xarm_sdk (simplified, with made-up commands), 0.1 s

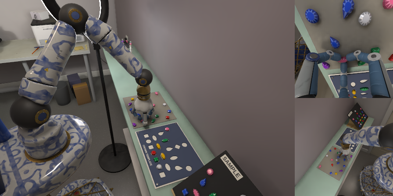R 464 -99 844, -1 0 -100, 44 -90 0, 16, tips 0 -16 133, 13 7 132, -14 8 133. Base. Camera 43 -568 1467, 55 58 -60, 73 -68 1
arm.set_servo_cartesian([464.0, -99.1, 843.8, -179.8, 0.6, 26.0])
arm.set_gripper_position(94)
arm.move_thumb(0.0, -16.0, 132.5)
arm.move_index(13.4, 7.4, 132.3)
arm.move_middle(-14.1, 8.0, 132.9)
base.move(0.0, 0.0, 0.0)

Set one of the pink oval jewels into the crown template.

arm.set_servo_cartesian([463.9, -99.1, 843.6, -179.8, 0.6, 26.0])
arm.set_gripper_position(6)
arm.move_thumb(0.0, -12.7, 130.5)
arm.move_index(9.2, 5.9, 129.2)
arm.move_middle(-8.9, 5.3, 129.8)
base.move(0.1, 0.0, 0.0)
